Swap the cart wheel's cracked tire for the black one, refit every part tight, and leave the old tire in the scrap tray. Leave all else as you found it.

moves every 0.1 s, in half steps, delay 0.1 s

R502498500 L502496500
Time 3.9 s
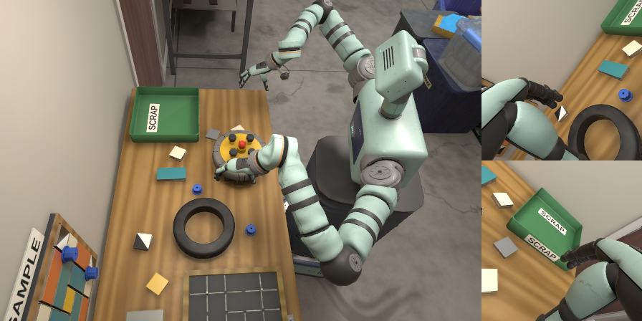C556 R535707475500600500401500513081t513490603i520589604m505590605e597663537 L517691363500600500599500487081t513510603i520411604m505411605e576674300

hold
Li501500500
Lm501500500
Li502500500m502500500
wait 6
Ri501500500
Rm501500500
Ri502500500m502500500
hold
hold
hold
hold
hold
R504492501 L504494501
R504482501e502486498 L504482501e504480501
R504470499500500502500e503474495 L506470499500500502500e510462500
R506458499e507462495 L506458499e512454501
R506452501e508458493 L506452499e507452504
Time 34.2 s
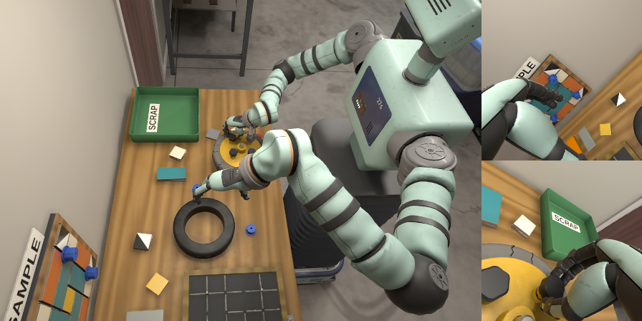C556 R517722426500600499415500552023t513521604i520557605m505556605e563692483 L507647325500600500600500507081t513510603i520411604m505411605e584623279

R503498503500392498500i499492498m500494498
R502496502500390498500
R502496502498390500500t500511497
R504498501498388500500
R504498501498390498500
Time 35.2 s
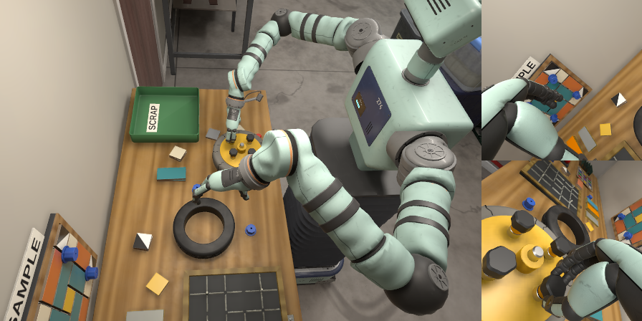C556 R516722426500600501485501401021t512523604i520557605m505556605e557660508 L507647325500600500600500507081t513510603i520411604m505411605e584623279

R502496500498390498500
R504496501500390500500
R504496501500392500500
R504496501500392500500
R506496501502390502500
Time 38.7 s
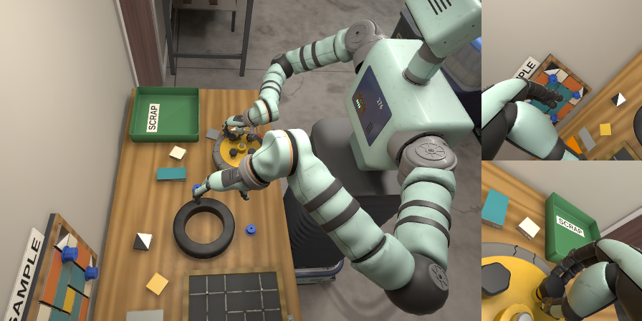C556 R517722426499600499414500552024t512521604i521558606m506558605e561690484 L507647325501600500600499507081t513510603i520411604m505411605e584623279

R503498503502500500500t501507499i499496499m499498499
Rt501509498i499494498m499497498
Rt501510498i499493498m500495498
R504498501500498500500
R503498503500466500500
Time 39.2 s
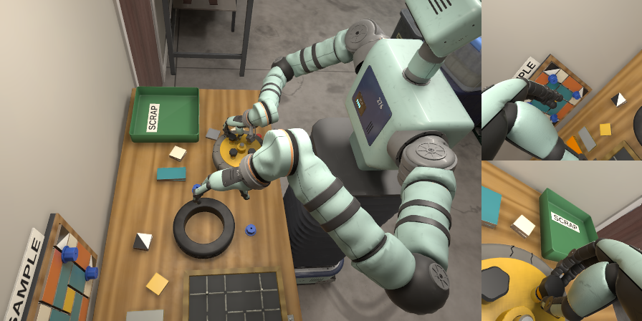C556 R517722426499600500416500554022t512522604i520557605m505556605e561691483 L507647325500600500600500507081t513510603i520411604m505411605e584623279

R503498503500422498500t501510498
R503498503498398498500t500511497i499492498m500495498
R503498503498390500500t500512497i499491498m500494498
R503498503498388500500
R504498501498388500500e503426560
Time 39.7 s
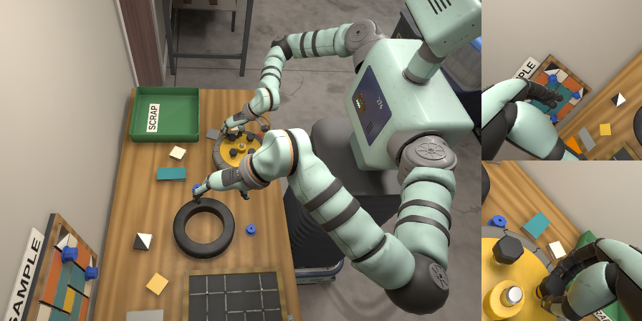C556 R517722426500600500401500487021t513523604i520557605m506556605e561677501 L507647325500600500600500507081t513510603i520411604m505411605e584623279

R504498501498392500500
R504498501498394498500
R503498503498396498500
R502498502498400500500e476478480
R502498502500400500500
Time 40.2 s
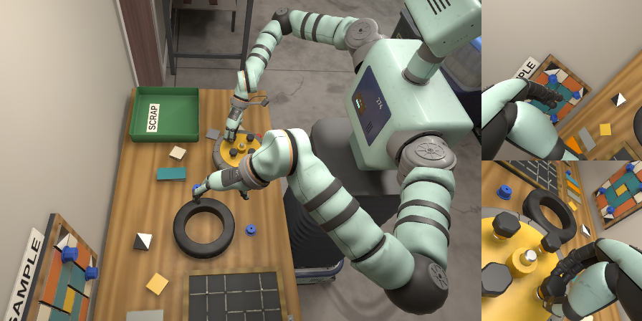C556 R516722426501600501460501408021t511524604i520557605m505557605e558658510 L507647325501600500600499507081t513510603i520411604m505411605e584623279

R502498500498396500500
R502498500498392498500
R504498501498390498500
R504496501500390500500t503511497
R504496501500390500500
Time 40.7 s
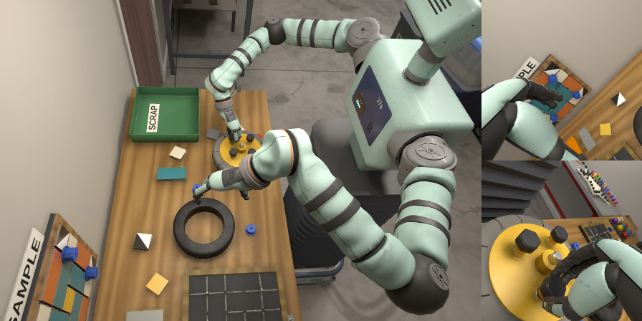C556 R516722426501600500556499417021t511523604i520557605m506557605e549662495 L507647325500600500600500507081t513510603i520411604m505411605e584623279

R504498501502390500500
R506496501502392502500
R505496503502392500500
R503498503502394500500t502514496i499493498m500496499
R503496503502416502500t501508498i499496499m500498499
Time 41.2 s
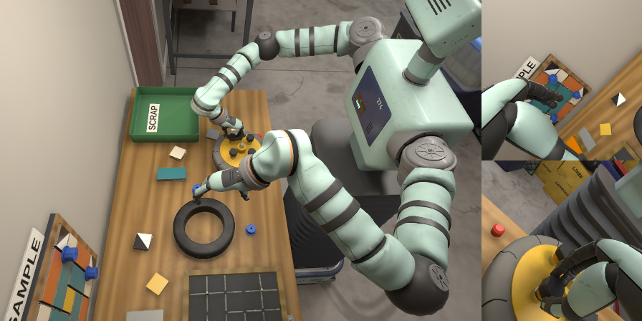C556 R516722425501600500600499507021t512521604i520556605m506555604e541660472 L507647325500600500600500507081t513510603i520411604m505411605e584623279

R503496503502458502500t500501500i500499500m500499500
Rt499499500i500501500m500501500
R501498504500498500500t499498500i500501500m500502500
R501498504500520500500t499498500i500502500m500503500
R502498502500564500500t500498500i500503500m500503500
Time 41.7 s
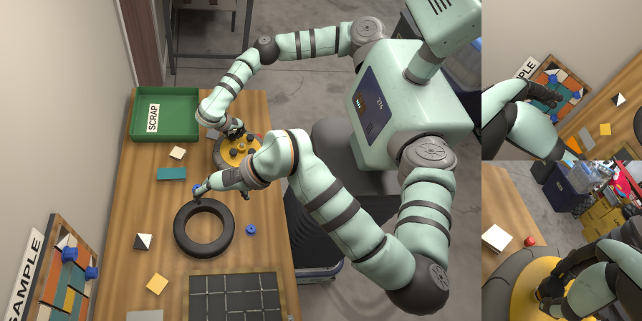C556 R517722425500600500589500545025t513520604i520558606m505557605e540659467 L507647325500600500600500507081t513510603i520411604m505411605e584623279

R502498502500598500500t500497500m500503500
R501498504500608500500t500498500i500503500
R503498505500610500500e520506580
R503498505500610500500m500501500
R503496505498610502500
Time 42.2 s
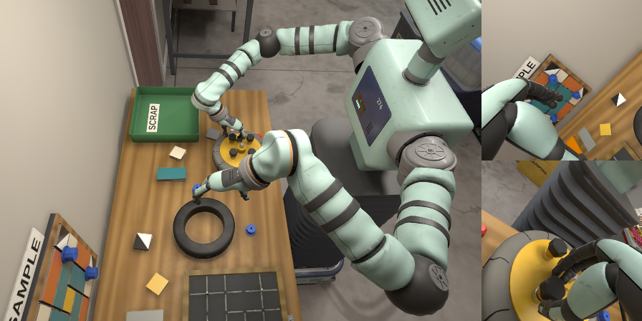C556 R516722425500600501593500463031t512517604i520561606m506560605e543660481 L507647325500600500600500507081t513510603i520411604m505411605e584623279

R501496504498610502500
R502498502498610500500
R502498502500610500500
R503498503500608502500
R504498501498602502500
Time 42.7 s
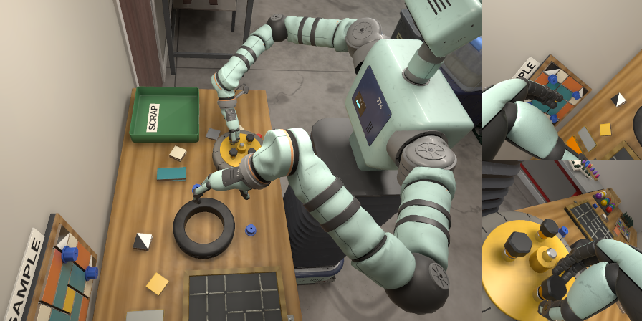C556 R516722426501600502514501401032t512517604i520562606m506561605e553660504 L507647325500600500600500507081t513510603i520411604m505411605e584623279

R506496499498596502500
R506496499500598502500e526536514
R504496499498602502500
R502496500498608502500
R502496500500610502500
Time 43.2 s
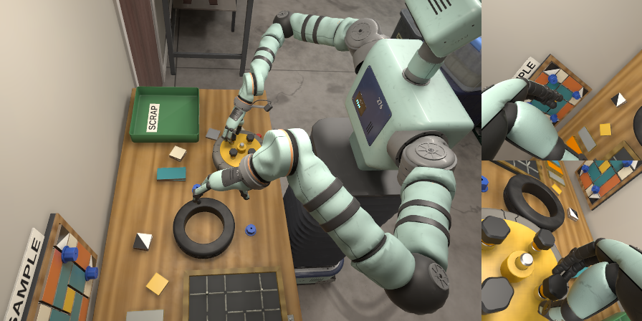C556 R517722426501600500427501432032t512517604i520562606m506561605e560664510 L507647325500600500600500507081t513510603i520411604m505411605e584623279

R500496500502610502500
R502498498502610502500t500503500i500496500m500498500
R502498498502610500500t500505500i500494500m500496500
R504498501504602501500t500505500i500494500m500496500
R504496499504560501500t500505500i500493500m500496500
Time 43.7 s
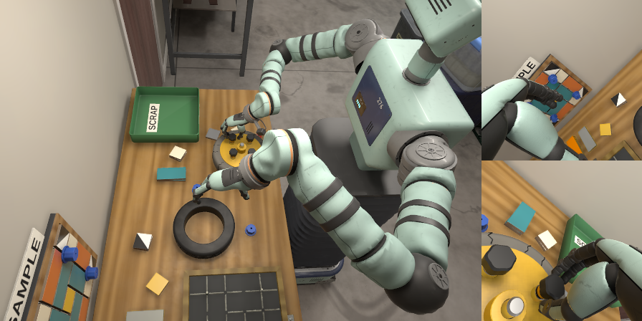C556 R517722426501600498405501530028t513519604i520559606m506560605e559683492 L507647325500600500600500507081t513510603i520411604m505411605e584623279

Rt501500500i500499499m500496500
R503498503502502500500t501501500i499497499m500500501
R505498503500494500500t501506498i499494498m500498499
R503498503500456500500t501512497i499492498m500496498
R502498502500414500500t501514496i499490497m500494497
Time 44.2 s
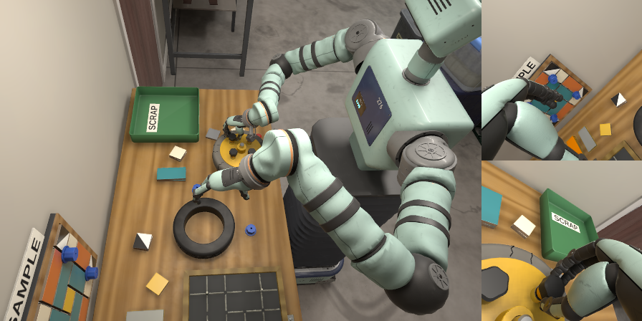C556 R517722426500600499415500553023t513521604i520557606m506557606e559688485 L507647325500600500600500507081t513510603i520411604m505411605e584623279

R503496503500392500500e500428594
R503496503500388500500i498490498
R502496500498388498500t501512497
R504498501498388498500
R504498501498392500500
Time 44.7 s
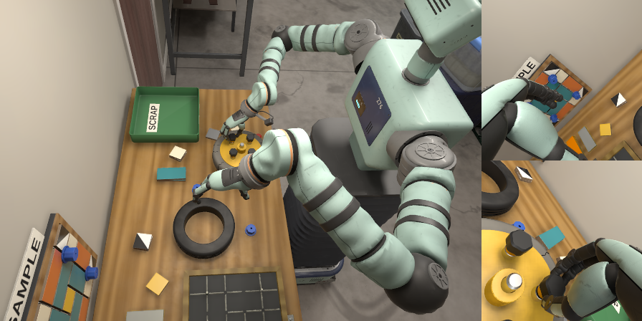C556 R516722426501600500408501462021t513523604i520557606m506556605e560671506 L507647325500600500600500507081t513510603i520411604m505411605e584623279

R504498501498398500500
R503498503498400500500
R502496502500402500500
R502496502500398500500
R504496501498392500500
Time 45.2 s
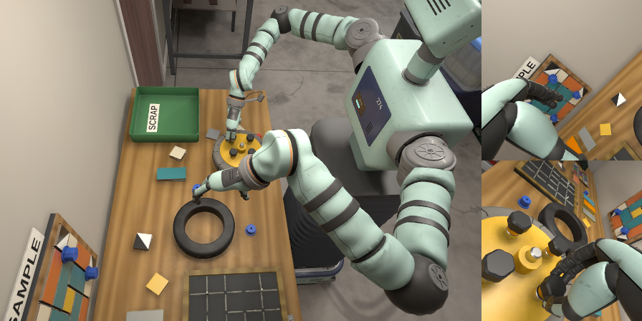C556 R516722426500600501480501402021t512523604i520557606m506557605e556657508 L507647325500600500600500507081t513510603i520411604m505411605e584623279

R504496501497390497500
R504496501498392498500
R504496501500392500500
R504496501500390502500
R504496501502390502500
